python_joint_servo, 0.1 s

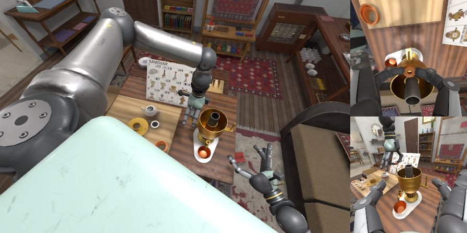R joints -28 30 -3 120 -37 12 108, 409 -96 309, 58 81 -9, 81 -58 1, 103, tips 0 -61 145, 23 102 130, 0 60 147, -23 102 129. L joints 89 37 -108 102 -72 -4 -16, 500 187 262, 0 0 -100, 99 16 0, 19, tips 0 22 129, 23 -89 140, 0 -15 130, -23 -78 145. Torso joints 900. Base. Head 35 58. Camera 107 36 871, 43 30 -85, 57 -82 0
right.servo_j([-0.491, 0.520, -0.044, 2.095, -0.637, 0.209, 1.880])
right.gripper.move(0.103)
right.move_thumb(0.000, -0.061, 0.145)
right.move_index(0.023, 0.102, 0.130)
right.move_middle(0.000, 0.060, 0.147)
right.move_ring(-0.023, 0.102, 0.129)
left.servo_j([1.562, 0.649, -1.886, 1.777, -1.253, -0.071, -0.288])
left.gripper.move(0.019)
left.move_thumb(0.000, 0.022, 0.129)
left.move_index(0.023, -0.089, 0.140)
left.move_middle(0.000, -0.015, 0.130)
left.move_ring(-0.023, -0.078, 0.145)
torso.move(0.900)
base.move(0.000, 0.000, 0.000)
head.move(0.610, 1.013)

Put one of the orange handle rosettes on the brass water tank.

right.gripper.move(0.104)
right.move_middle(0.000, 0.060, 0.146)
right.move_ring(-0.023, 0.103, 0.129)
left.servo_j([1.542, 0.652, -1.895, 1.768, -1.235, -0.087, -0.301])
left.gripper.move(0.004)
left.move_thumb(0.000, 0.016, 0.127)
left.move_index(0.023, -0.090, 0.139)
left.move_middle(0.000, -0.006, 0.126)
